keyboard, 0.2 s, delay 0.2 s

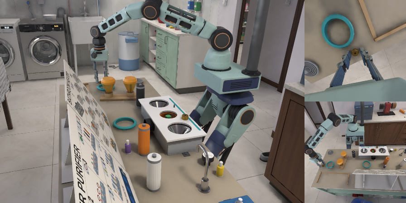R -293 516 1451, -1 100 1, -100 -1 -6, 36. Base. Camera 1361, 1 41 91, 100 -2 0

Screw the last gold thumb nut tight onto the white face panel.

> x25
